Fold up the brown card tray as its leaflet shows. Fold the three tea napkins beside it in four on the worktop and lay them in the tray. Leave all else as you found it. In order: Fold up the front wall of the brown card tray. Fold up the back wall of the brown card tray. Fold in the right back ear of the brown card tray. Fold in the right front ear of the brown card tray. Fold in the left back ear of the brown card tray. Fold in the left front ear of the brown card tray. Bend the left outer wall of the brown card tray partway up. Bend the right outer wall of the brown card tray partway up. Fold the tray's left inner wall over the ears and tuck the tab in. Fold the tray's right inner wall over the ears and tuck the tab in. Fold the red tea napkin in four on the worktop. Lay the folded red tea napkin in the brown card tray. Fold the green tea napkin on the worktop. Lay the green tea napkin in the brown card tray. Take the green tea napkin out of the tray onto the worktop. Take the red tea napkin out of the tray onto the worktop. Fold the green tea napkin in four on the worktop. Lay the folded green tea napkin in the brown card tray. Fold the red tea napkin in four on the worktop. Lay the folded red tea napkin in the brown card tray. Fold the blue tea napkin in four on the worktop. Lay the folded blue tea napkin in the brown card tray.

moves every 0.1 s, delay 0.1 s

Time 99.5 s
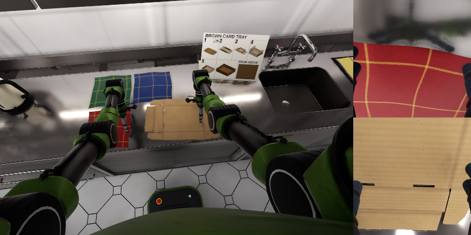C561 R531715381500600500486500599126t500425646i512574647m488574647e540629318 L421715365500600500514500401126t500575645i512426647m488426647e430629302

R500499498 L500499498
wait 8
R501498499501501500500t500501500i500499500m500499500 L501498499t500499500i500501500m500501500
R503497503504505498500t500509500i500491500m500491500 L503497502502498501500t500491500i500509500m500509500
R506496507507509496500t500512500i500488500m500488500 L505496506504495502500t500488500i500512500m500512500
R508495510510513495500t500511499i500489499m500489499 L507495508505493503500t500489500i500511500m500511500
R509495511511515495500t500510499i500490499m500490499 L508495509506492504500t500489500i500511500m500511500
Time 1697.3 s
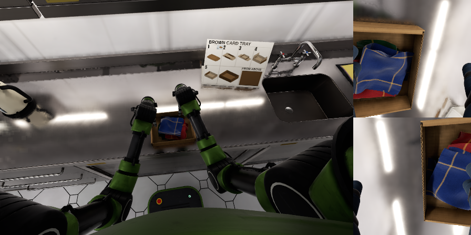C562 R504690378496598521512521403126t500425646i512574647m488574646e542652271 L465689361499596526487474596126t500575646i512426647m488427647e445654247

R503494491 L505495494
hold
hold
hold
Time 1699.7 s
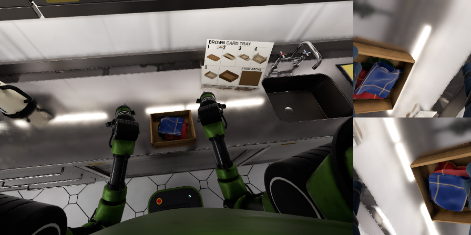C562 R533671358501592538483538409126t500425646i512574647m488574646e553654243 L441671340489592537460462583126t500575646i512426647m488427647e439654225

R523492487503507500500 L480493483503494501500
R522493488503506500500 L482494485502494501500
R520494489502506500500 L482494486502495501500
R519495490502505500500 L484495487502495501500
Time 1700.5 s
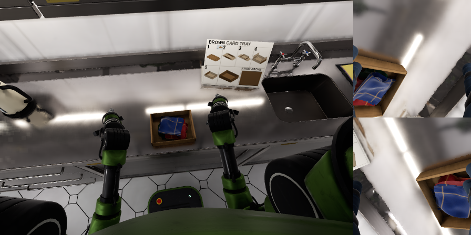C561 R545668352506590542473542414126t500425646i512574647m488574646e554653233 L430668332484590540452457577126t500575646i512426647m488427647e439652215

hold
R500499499
hold
hold
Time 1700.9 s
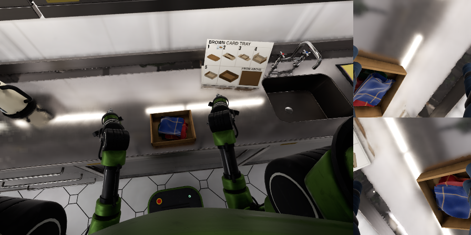C561 R545668352506590543473542414126t500425646i512574647m488574646e554653233 L430668332484590540452457577126t500575646i512426647m488427647e439652214

hold
hold
hold
hold
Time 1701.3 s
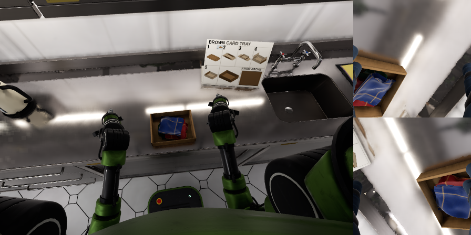C561 R545668352506590543473542414126t500425646i512574647m488574646e554653233 L430668332484590540452457577126t500575646i512426647m488427647e439652214

hold
hold
hold
hold
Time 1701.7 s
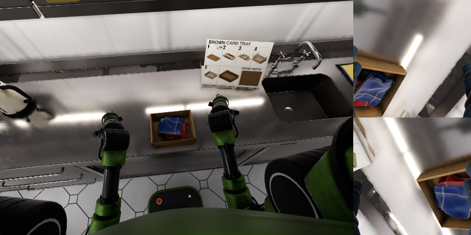C561 R545668352506590543473542414126t500425646i512574647m488574646e554653233 L430668332484590540452457577126t500575646i512426647m488427647e439652214

done
